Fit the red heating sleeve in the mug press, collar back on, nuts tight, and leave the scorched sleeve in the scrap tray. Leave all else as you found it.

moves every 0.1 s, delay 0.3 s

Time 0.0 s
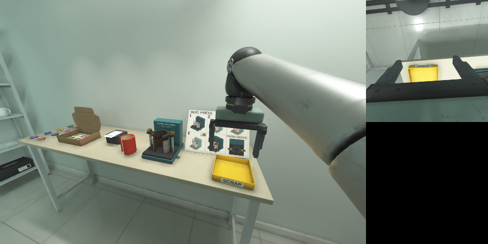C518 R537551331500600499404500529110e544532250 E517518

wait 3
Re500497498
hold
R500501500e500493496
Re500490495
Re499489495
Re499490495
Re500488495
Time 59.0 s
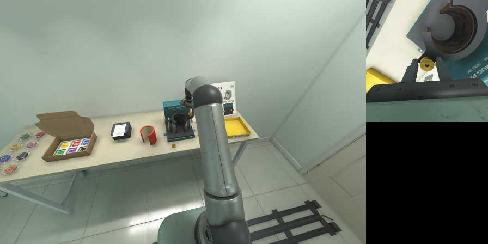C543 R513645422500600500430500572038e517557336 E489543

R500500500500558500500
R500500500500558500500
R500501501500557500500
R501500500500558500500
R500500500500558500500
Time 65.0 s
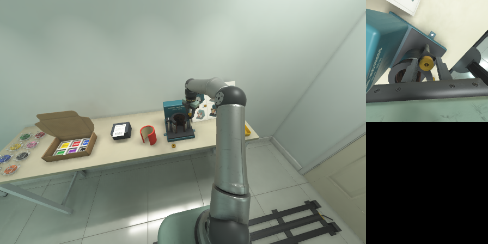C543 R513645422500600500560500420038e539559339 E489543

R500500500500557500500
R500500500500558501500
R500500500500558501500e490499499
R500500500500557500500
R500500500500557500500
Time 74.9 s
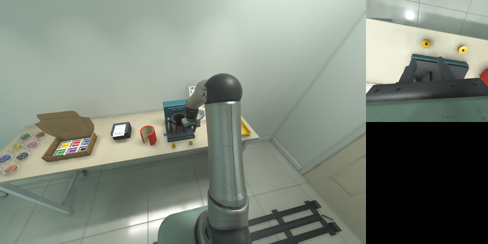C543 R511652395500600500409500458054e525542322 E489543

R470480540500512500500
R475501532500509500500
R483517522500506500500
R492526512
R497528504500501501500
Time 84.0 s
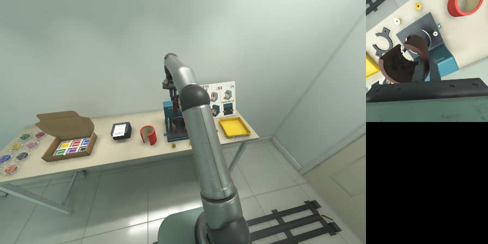C543 R489609421500600500402500520009e512555333 E489543

R561516503500495499500
R562517503500495499500
R561517503500494499500
R561517502500494499500
R560518502500495499500
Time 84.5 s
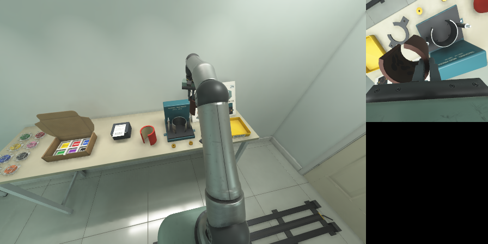C543 R520615422499600500401499511009e526551332 E489543

R560520503500495500500
R558523503500495500500
R557526503500495499500
R556528503500495499500
R554530502500495499500
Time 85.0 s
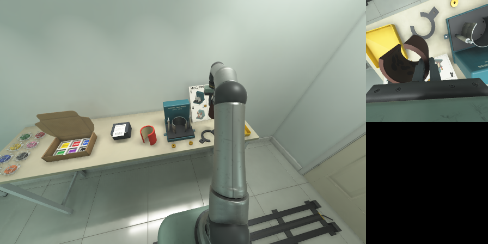C543 R554626424499600500400499500009e542555336 E489543

R551529502501495499500
R545525502501496500500
R532518501500498500500
R520511501500499499500
R508504500
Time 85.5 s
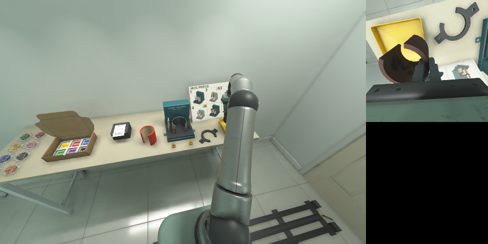C543 R584642425499600500401499490009e557567342 E489543

hold
hold
hold
R503504499500489499500
R505511498499478499500
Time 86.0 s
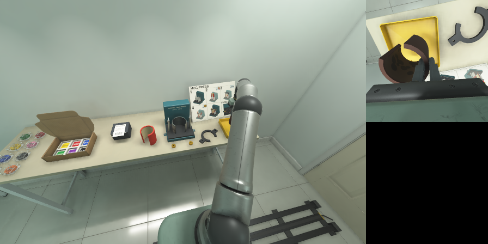C543 R591646426500600500401500488009e559570343 E489543

R506518498499477499500
R504522499500481500500
R502521498500489500500
R501519499
R500514500500500499500
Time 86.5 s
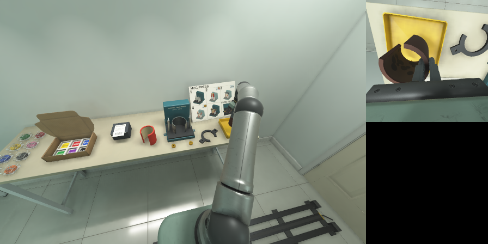C543 R594654425500600499410500457009e562573343 E489543

R500509500
R500504500
R500502500500500500521
hold
hold
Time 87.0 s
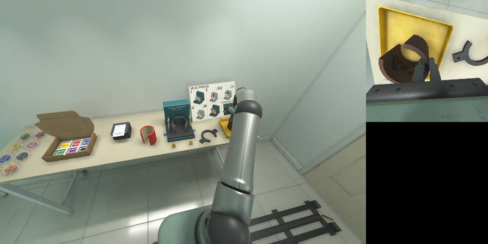C543 R594661425501600499411500455009e563576344 E489543

R500500500
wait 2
R500487500
R499475500
R492470498500501500500
R481472497500501500503
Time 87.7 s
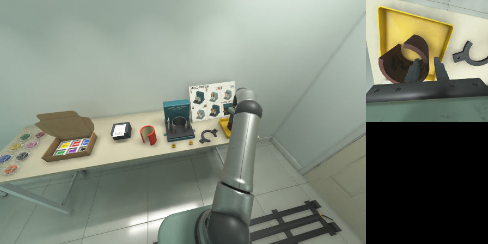C543 R594661425501600499411500454030e563575344 E489543

R463479493500502500500
R448486490500504500500
R440489489500505500500
R438490489500505501500
R437490489500504501500
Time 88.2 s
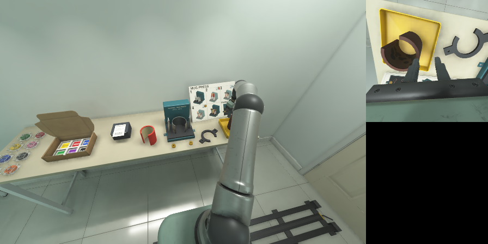C543 R582647422501600499410500457033e554562339 E489543

R437490489500504500500
R437490489500505500500
R438490489500505500500
R438490489500504501500
R438490489500504501500
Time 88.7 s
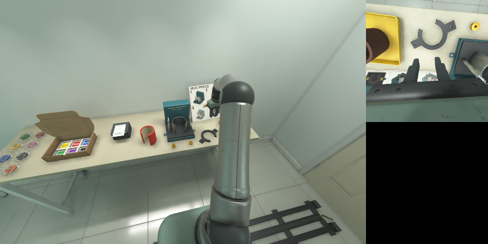C543 R547641416501600500406501466033e537550331 E489543

R438490488499505500500
R437492488499505500500
R437498489500504501500
R438504489500504501500
R438510489500505500500
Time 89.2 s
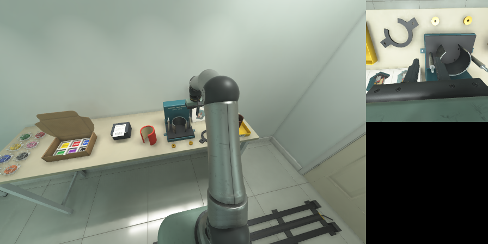C543 R512636409501600499403501474033e522545325 E489543

R438515489500505500500
R439517489500504500500
R440517489500504501500
R443517490501504501500
R450515491501503500500
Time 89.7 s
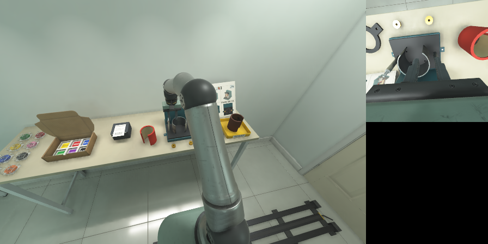C543 R477640403500600500401500483033e506549325 E489543

R464511494500502500500
R478506496500502501500
R490502498
hold
hold
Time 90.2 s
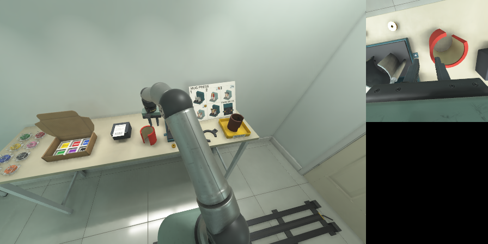C543 R451648398500600500401500489033e494556326 E489543

hold
R502510499
R504520499
R503525499
R501526500
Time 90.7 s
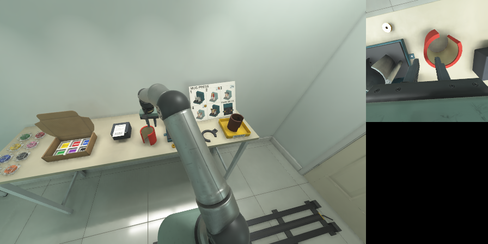C543 R450649398500600500401500490033e494556326 E489543

R500521500
R500513500
R500505500
R500502499
hold
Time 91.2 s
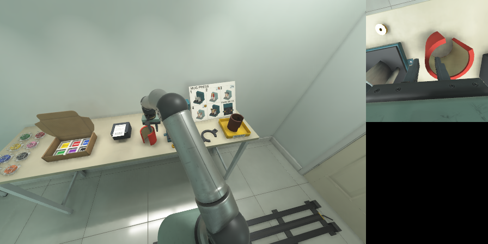C543 R451661398500600500401500490033e492560329 E489543

R500500500500500500467
hold
hold
hold
hold
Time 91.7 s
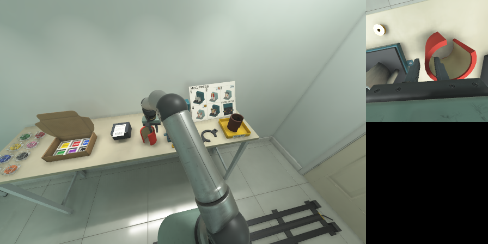C543 R451662398500600500401500490009e492561329 E489543

hold
R500488500
R500474500
R500462500500500500500
R501457500
R503456502500499500500
R507455504500498500500
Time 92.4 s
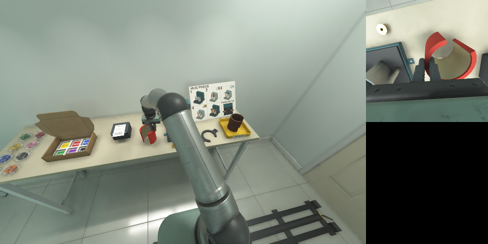C543 R451655397500600500401500490009e494557327 E489543

R514453508500496501500
R522452511500494501500
R532453516500491500500
R540457521500488500500
R549468526501486500500
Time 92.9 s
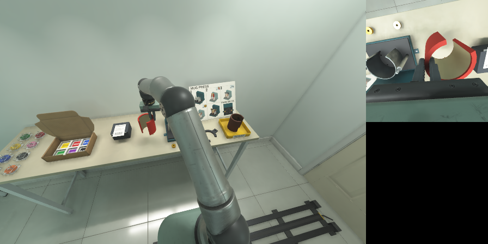C543 R456630400500600500401500485009e500550323 E489543

R554480528501484500500
R557492529500484500500
R557501529500484500500
R549505526501486501500
R539509520501488501500
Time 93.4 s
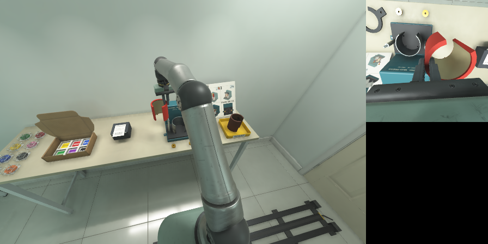C543 R481612413500600500409500459009e513550329 E489543

R524521512500493500500
R511533506500497500500
R503531502
R501521500
R500510499
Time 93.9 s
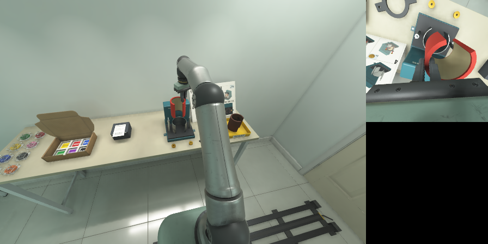C543 R502620424499600500419500441009e521556336 E489543

hold
hold
hold
hold
R500505500
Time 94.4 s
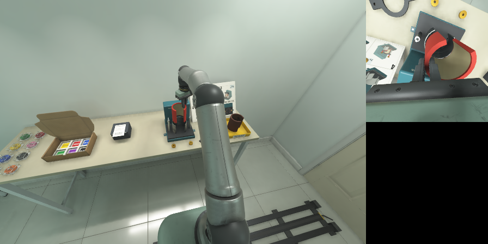C543 R503628424500600501419500441009e521556336 E489543

R500510500
R500511500
R500509500
R500507499
R500506500
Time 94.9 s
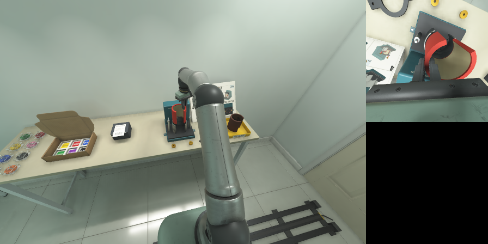C543 R503632424500600501419500441009e521557337 E489543

R500505500
R500504500
R500502500
hold
hold
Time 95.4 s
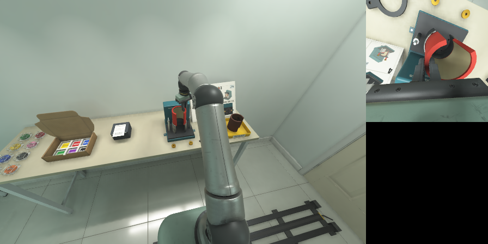C543 R503635424500600501419500441009e521557337 E489543

hold
R500510500
R500521500
R500529500
R500530499
R500524500
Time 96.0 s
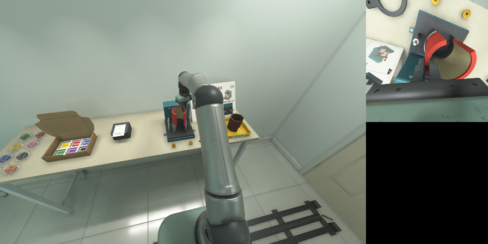C543 R503639425499600501419500441009e521559338 E489543

R500516500
R500510499
R500507500
R500506500
R500505500
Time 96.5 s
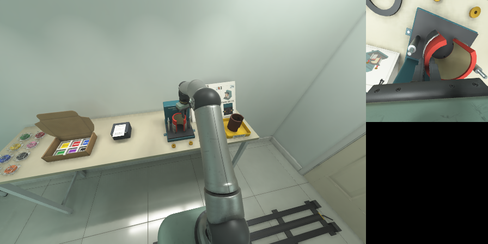C543 R503652424500600501419500441009e520562341 E489543

R500503500
hold
hold
R500502499500499500519
hold
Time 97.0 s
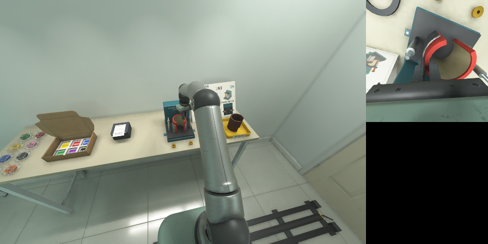C543 R503655425499600500419500441009e520563342 E489543

hold
hold
hold
hold
R500488500
R501475500
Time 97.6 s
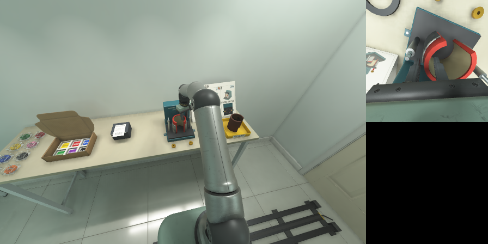C543 R503655424499600500420500440028e520563342 E489543

R503463499
R509459497
R523466493500499500500
R536480488500498500525
R543500486500498500500
